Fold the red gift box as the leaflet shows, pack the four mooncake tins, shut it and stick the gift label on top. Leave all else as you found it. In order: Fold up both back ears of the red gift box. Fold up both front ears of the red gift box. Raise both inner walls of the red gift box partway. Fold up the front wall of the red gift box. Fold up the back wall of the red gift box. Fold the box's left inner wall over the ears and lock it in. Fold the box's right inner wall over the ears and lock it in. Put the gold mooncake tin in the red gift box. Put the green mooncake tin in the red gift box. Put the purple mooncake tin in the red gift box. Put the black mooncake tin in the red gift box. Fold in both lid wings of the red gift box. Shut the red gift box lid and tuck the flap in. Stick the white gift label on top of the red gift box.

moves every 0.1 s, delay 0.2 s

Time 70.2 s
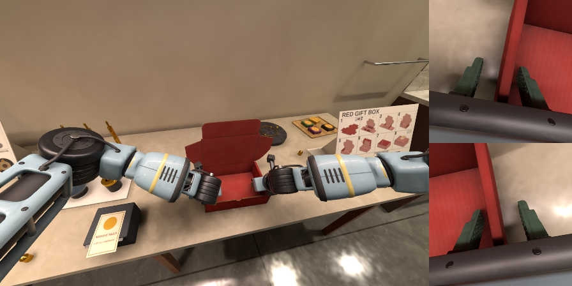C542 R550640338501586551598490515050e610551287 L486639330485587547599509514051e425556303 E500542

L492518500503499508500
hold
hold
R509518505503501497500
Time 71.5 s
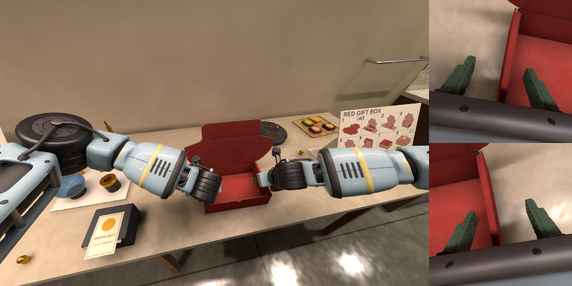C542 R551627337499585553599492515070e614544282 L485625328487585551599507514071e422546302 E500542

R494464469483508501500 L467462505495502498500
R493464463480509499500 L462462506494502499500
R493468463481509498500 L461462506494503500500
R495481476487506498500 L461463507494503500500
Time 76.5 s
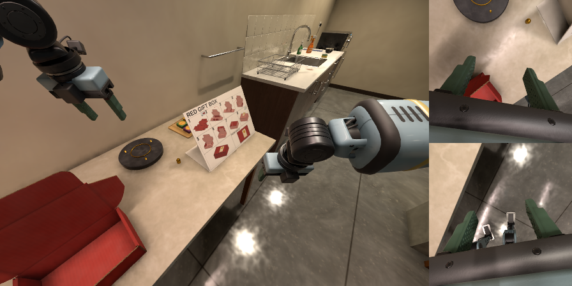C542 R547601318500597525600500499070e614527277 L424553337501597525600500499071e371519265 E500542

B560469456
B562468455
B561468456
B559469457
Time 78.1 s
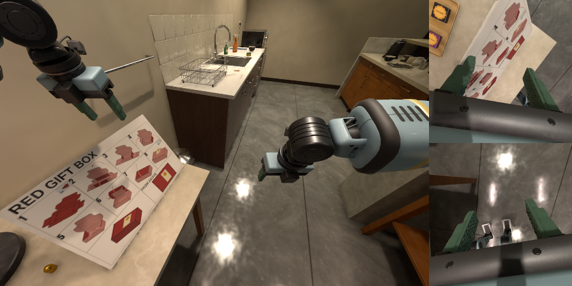C542 R546601318500597524600500499070e615527278 L424553337500597525600500499071e373519269 E500542

hold
hold
hold
L478500504502500500500
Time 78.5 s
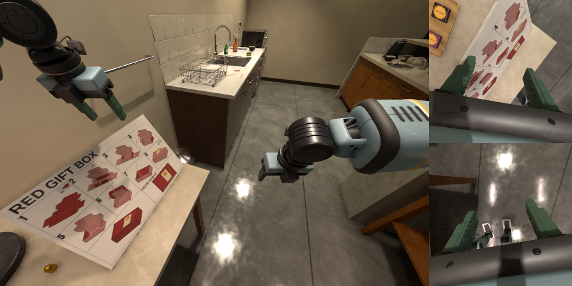C542 R546601318500597524600500499070e615527278 L424554337500597525600500499071e373519269 E500542

L457500508503499500500
L447500510504499500500
L448501510504499500500e485510482
L449505510504499500500e486510482
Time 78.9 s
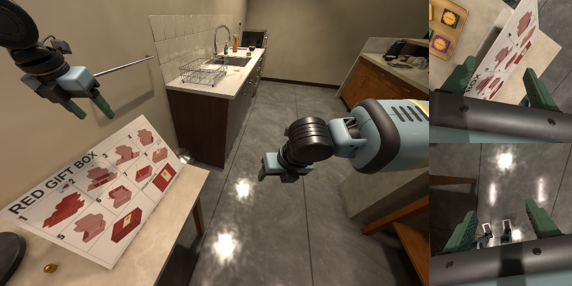C542 R546601318500597524600500499070e616527278 L412553339500596527600500500071e369521265 E500542

L450510509504499501500e487512483
L452518509504499501500e488514484
L455524508503499500500
L459530508503499500500
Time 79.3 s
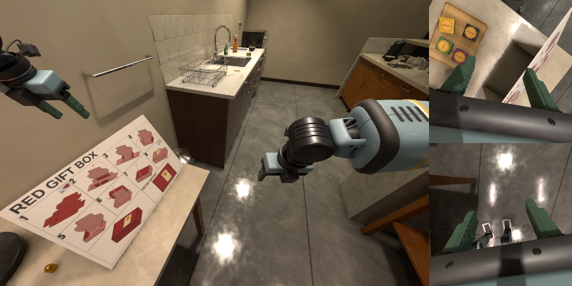C542 R546601318500597525600500499070e615527278 L393556343500595532600500501071e363526258 E500542

L463535507503499500500
L466539506503500500500
L468541506
L470542505502499501500
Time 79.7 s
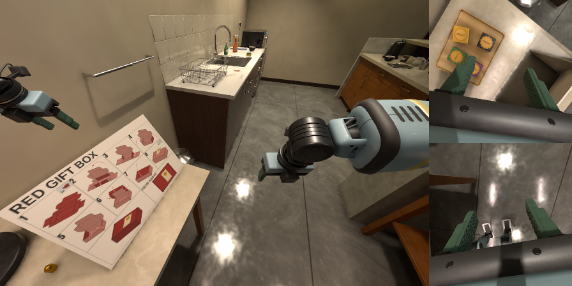C542 R546601318500597524600500499070e616527278 L373570346500593537600499502071e359533253 E500542

L472543505503499500500
L472544505503499500500e498510498
L472544505502499500500
L473543505502499500500
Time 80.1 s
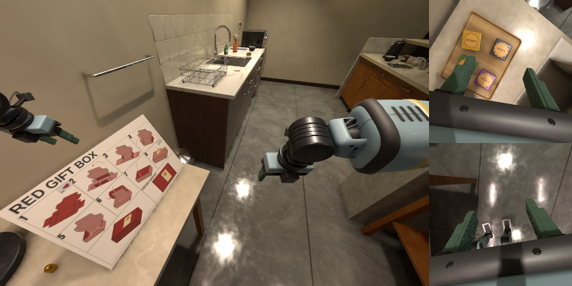C542 R546601318500597524600500499070e616527278 L360589349499592540600500503071e357540250 E500542

L472544505502499500500
L472543505503499500500
L473541504
L483525503501500501500
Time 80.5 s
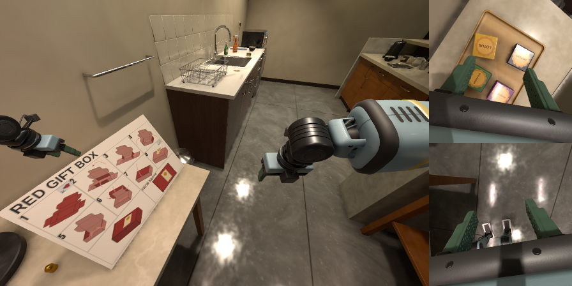C542 R546601318500597524600500499070e616527278 L348608351499591542600499504071e357545252 E500542

L494508502501500501500
hold
hold
L501500500
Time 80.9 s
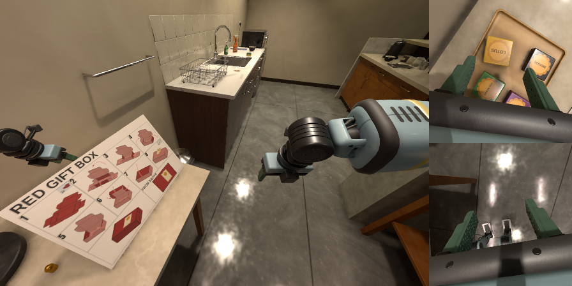C542 R546601318500597524600500499070e616527278 L342617352498590544600500504071e359549255 E500542

hold
L499510503
L497528508500498500500e508508517
L498539512e512515524
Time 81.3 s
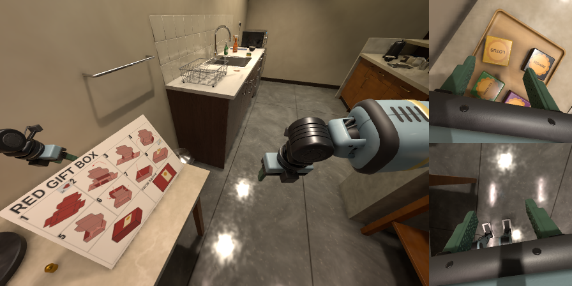C542 R546601318500597524600500499070e616527278 L343617352498590544600500504071e359549255 E500542

L497537513500498500500e514517523
L498530511
L499523510
L500516507
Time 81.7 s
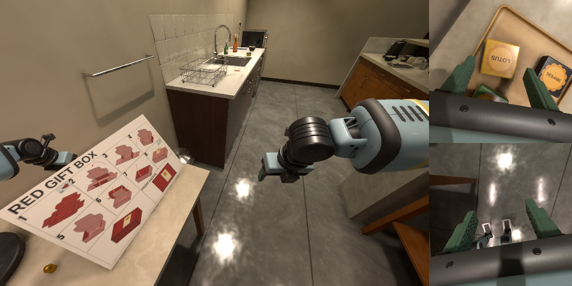C542 R546601318500597524600500499070e616527278 L342631357497590544600500506071e363554263 E500542

hold
L499501501
hold
hold
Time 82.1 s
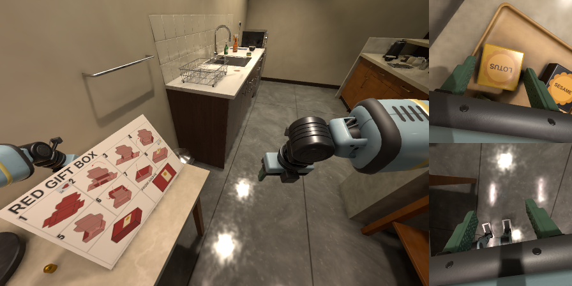C542 R546601318500597524600500499070e616527278 L342637359497590544600500506071e367559268 E500542

L500501500500500500479
hold
hold
hold
hold
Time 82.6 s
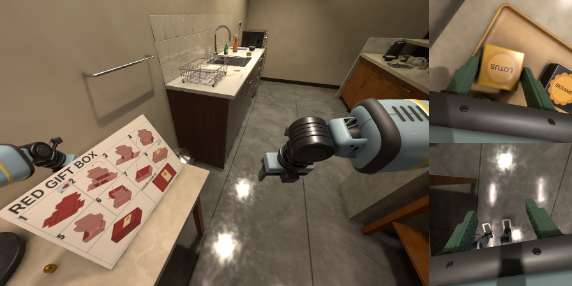C542 R546601318500597524600500499070e616527278 L341637359497590544600500506056e368559268 E500542

L500499500500500500492
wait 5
L500499500
hold
L500499500
hold
hold
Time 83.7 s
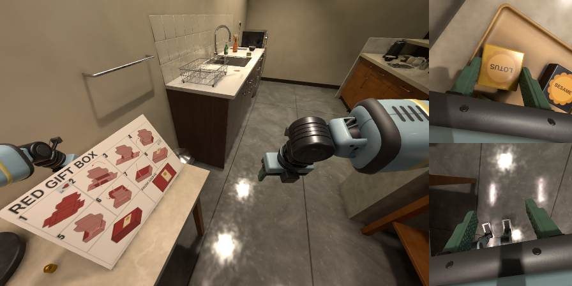C542 R546601318500597524600500499070e616527278 L341637359497590544600500506055e367559268 E500542

L500481500
L501463500
L504452502
L509453503500499500500e493476493
L514452507e496476496
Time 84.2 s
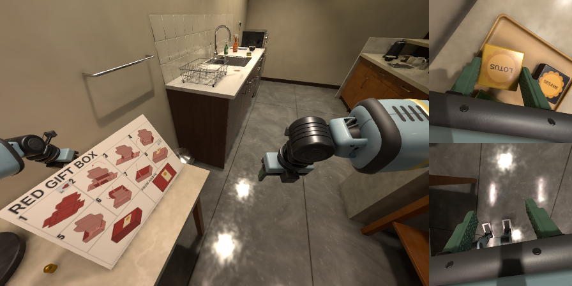C542 R546601318500597524600500499070e616527278 L342627359497590544600500507055e365555266 E500542

L519451510500498500500e499479499
L521452510e501481502
L521450510500498500500e503479504
L522451510
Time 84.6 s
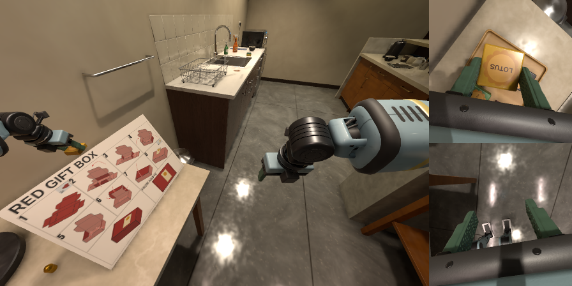C542 R546601318500597524600500499070e616527278 L348606362496590544600500509055e363545263 E500542

L522450511500498500500
L522451511
L522451511500498500500
L521452510500498500500e513477514
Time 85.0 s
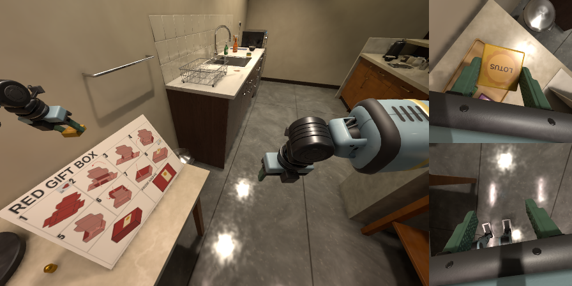C542 R546601318500597524600500499070e616527278 L356587366495590544599500511055e365537265 E500542

L522451510500498500500
L524451510500498500500
L527455508500497500500
L531456505500497500500
